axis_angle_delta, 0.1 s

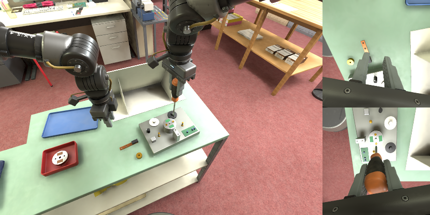R 545 -36 268, 0 0 -100, 79 61 0, 29. L 483 214 153, 0 0 -100, 100 0 0, 26. Base. Camera 128 2 648, 65 2 -76, 3 -100 0

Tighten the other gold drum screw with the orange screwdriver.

right position: 0.0 0.0 -0.2; rotation: -0.09 -0.05 1.00 0.5; gripper: 0.0
left position: 0.0 0.0 0.0
base: 0.0 0.0 0.0
